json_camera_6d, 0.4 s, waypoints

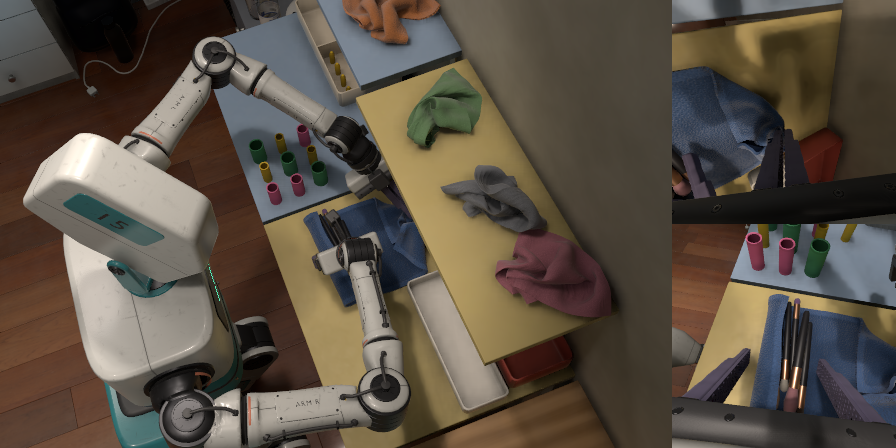R 8 62 1648, -14 1 99, 92 -37 13, 103. L 170 -30 1631, 60 59 54, 79 -54 -29, 4. Base. Camera 1515, -9 -47 -88
{"right": {"position": [0.008, 0.062, 1.648], "rotation": [-0.365, -0.930, -0.042, 0.921, -0.367, 0.133], "gripper": 0.103}, "left": {"position": [0.170, -0.030, 1.631], "rotation": [-0.121, -0.600, 0.791, 0.790, -0.541, -0.290], "gripper": 0.004}, "base": [0.000, 0.000, 0.000]}

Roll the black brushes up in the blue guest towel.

{"right": {"position": [0.009, 0.066, 1.657], "rotation": [-0.364, -0.930, -0.042, 0.921, -0.367, 0.131], "gripper": 0.089}, "left": {"position": [0.170, -0.030, 1.631], "rotation": [-0.119, -0.600, 0.791, 0.789, -0.541, -0.292], "gripper": 0.005}, "base": [0.000, 0.000, 0.000]}
